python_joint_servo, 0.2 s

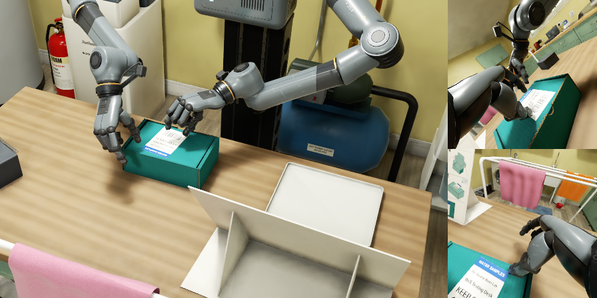R joints 51 60 -67 106 44 -41 80, 633 -93 112, -1 44 -90, 100 0 -1, 49, tips 17 1 123, 27 89 125, 6 44 75, -13 40 67. L joints 56 61 -93 118 -35 -34 110, 508 -16 112, 42 -34 -84, -65 54 -54, 23, tips 16 -17 124, 26 -69 125, 6 -44 75, -13 -40 67. Torso joints 657. Base. Camera 1551 480 1001, -73 -26 -64, -36 93 3
right.servo_j([0.892, 1.039, -1.162, 1.853, 0.767, -0.723, 1.400])
right.gripper.move(0.049)
right.move_thumb(0.017, 0.001, 0.123)
right.move_index(0.027, 0.089, 0.125)
right.move_middle(0.006, 0.044, 0.075)
right.move_ring(-0.013, 0.040, 0.067)
left.servo_j([0.985, 1.064, -1.629, 2.053, -0.611, -0.600, 1.922])
left.gripper.move(0.023)
left.move_thumb(0.016, -0.017, 0.124)
left.move_index(0.026, -0.069, 0.125)
left.move_middle(0.006, -0.044, 0.075)
left.move_ring(-0.013, -0.040, 0.067)
torso.move(0.657)
base.move(0.000, 0.000, 0.000)

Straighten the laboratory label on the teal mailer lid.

right.servo_j([0.818, 1.184, -1.140, 1.990, 0.737, -0.720, 1.477])
right.gripper.move(0.047)
right.move_thumb(0.017, 0.003, 0.123)
right.move_ring(-0.013, 0.040, 0.066)
left.servo_j([0.973, 1.119, -1.598, 2.033, -0.675, -0.448, 1.965])
left.gripper.move(0.017)
left.move_thumb(0.017, -0.022, 0.124)
left.move_index(0.025, -0.069, 0.125)
torso.move(0.656)
